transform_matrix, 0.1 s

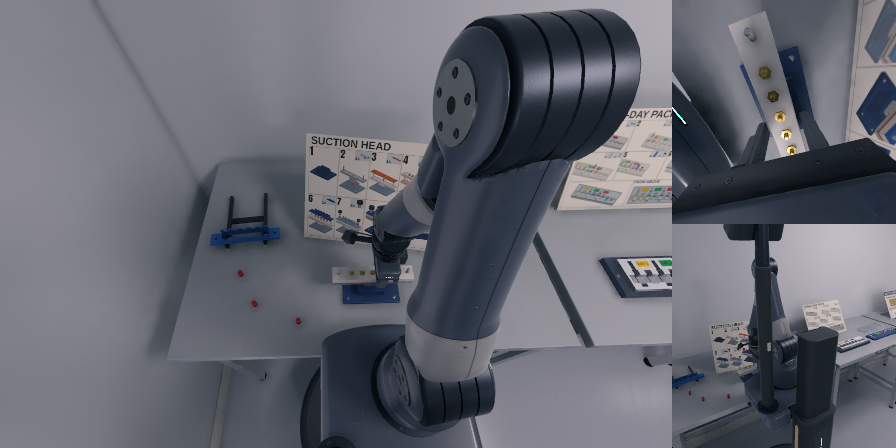R 305 32 83, 0 0 -100, 100 -1 0, 46. Base. Head -2 56. Camera 12 151 744, 56 -2 -83, -3 -100 0
matrix: 0.007 1.000 0.005 0.305 1.000 -0.007 0.000 0.032 0.000 0.005 -1.000 0.083; gripper: 0.046
base: 0.000 0.000 0.000
head: -0.034 0.978

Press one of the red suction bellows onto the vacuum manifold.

matrix: 0.008 1.000 0.005 0.306 1.000 -0.008 0.000 0.032 0.000 0.005 -1.000 0.085
